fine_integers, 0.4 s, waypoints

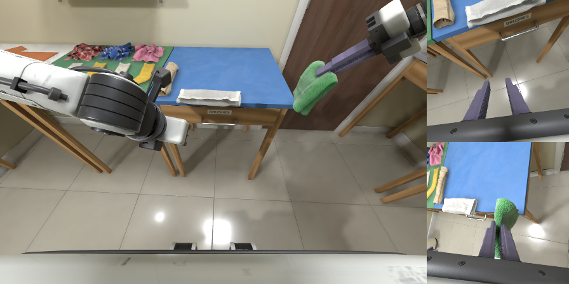R 591 -337 960, 36 48 -80, -4 -85 -53, 9. L 424 116 845, 52 -1 -86, -18 -98 -9, 36. Base. Head 0 52. Camera 145 0 1180, 62 0 -78, 0 -100 0
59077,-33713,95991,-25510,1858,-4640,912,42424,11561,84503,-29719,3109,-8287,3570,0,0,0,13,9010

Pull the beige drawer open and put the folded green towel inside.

59089,-33732,96021,-25523,1850,-4644,531,45293,8558,82851,-27909,7500,-8324,3570,21,-1,0,35,9011
